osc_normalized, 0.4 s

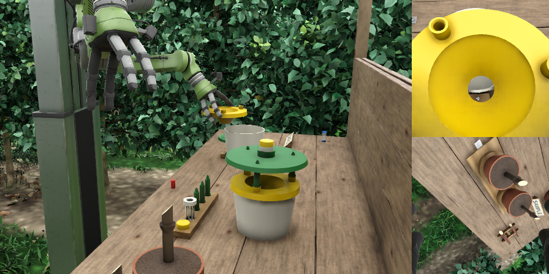R 342 -655 353, 19 -32 -93, 76 -56 34, 126, tips 18 -74 147, 18 74 147, -18 74 147, -18 -74 147. L 425 140 165, 64 -10 -76, -16 -99 -1, 126, tips 18 86 138, 18 -84 140, -18 -79 140, -18 82 139. Base. Camera 610 -1312 453, -17 95 -25, 98 17 0

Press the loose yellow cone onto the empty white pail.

[0.000, 0.000, 0.000, 0.000, 0.000, 0.000, -1.00, 0.000, 0.000, 0.000, 0.000, 0.000, 0.000, 0.000, 0.000, 0.000, 0.000, 0.000, 0.000, -0.031, -0.003, -0.010, 0.000, 0.000, 0.000, -1.00, 0.000, 0.000, 0.000, 0.000, 0.006, -0.001, 0.000, -0.008, -0.001, 0.000, 0.000, 0.000, 0.000, 0.000, 0.000]
